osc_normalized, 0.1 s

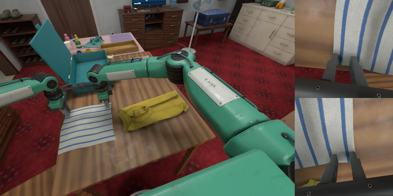R 664 49 21, 1 0 -100, 100 -2 1, 24. L 673 263 19, 0 0 -100, -100 3 0, 24. Base. Head -18 46. Camera 133 -23 569, 66 -21 -72, -31 -95 0

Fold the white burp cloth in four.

[0.000, 0.000, 0.000, 0.000, 0.000, 0.000, 0.56, -0.001, 0.000, -0.003, 0.000, 0.000, 0.000, 0.56, 0.000, 0.000, 0.000, 0.000, 0.000]
